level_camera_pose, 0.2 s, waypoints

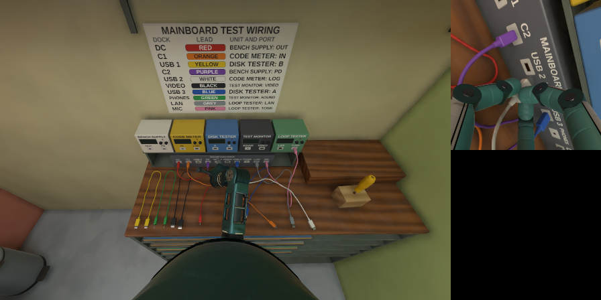R -25 690 475, -6 58 81, 78 -49 40, 5, tips 0 -15 152, 0 0 145, -14 8 152. Base. Head 0 50. Camera 763, 0 77 64, 100 0 0
R494672369494558581578451540005t500500500i500500500m500500500 B500500500 E500500

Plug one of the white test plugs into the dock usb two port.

R491674371500562578587461531000t500510495i500499499m514492492 E500499
